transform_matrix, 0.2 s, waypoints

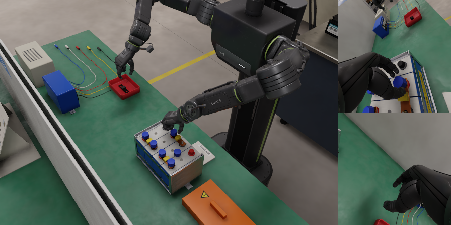R 467 -286 216, 0 0 -100, 100 1 0, 22, tips 12 15 105, 13 63 105, 5 36 62, -8 34 55, -18 33 50. L 460 47 158, 0 1 -100, -41 91 1, 32, tips 13 -17 105, 20 -62 105, 6 -62 106, -8 -34 55, -18 -32 48. Base. Camera 959 684 1055, -42 -57 -71, -80 60 0
right matrix: -0.013 1.000 0.002 0.467 1.000 0.013 0.001 -0.286 0.001 0.002 -1.000 0.216; gripper: 0.022; thumb: 0.012 0.015 0.105; index: 0.013 0.063 0.105; middle: 0.005 0.036 0.062; ring: -0.008 0.034 0.055; little: -0.018 0.033 0.050
left matrix: -0.914 -0.407 -0.005 0.460 -0.407 0.914 0.009 0.047 0.001 0.010 -1.000 0.158; gripper: 0.032; thumb: 0.013 -0.017 0.105; index: 0.020 -0.062 0.105; middle: 0.006 -0.062 0.106; ring: -0.008 -0.034 0.055; little: -0.018 -0.032 0.048
base: 0.000 0.000 0.000

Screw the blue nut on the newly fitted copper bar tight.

right matrix: -0.019 1.000 0.001 0.467 1.000 0.019 -0.006 -0.285 -0.006 0.001 -1.000 0.216; gripper: 0.023; index: 0.013 0.064 0.106; little: -0.017 0.033 0.049
left matrix: -0.745 -0.667 -0.006 0.461 -0.667 0.745 0.002 0.048 0.003 0.006 -1.000 0.158; thumb: 0.012 -0.017 0.105; index: 0.019 -0.062 0.105; middle: 0.006 -0.061 0.106; little: -0.017 -0.032 0.049
